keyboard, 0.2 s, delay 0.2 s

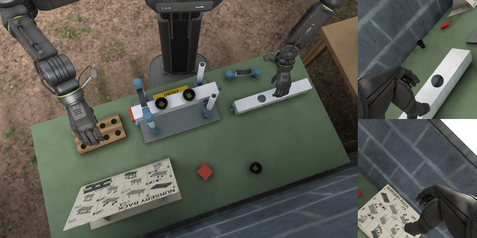R -240 737 153, 10 97 -24, 38 -25 -89, 52, tips 13 7 105, 18 71 105, 3 71 106, -11 72 102, -23 74 92. L 430 1101 422, 0 100 0, -9 0 100, 48, tips 13 -8 104, 18 -69 105, 4 -69 105, -10 -70 103, -23 -71 91. Base. Camera 1215, 0 97 25, 100 0 0

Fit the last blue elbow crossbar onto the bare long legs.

R> a2 w1 x1 L> a1 r1 x1 B -35 -37 0.0
